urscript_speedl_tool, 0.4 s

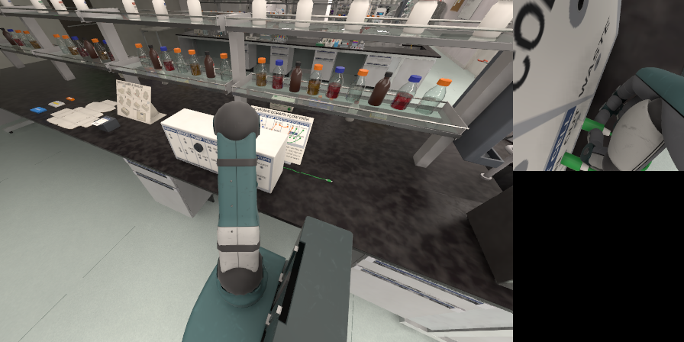R -56 708 622, -42 57 70, 56 78 -29, 1, tips 17 35 106, 19 56 108, 7 46 63. Base. Head -66 46. Camera 1595, 0 72 70, 100 0 0

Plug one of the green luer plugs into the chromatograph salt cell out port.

speedl(in_tool([0.015, -0.006, 0.007, 0.08, 0.08, -0.01]), a=5)
rq_move(255)
set_thumb([0.000, 0.003, 0.000])
set_index([0.000, -0.003, 0.000])
set_middle([0.000, 0.000, 0.000])
set_base([0.000, 0.000, 0.000])
set_head([0.00, 0.00])
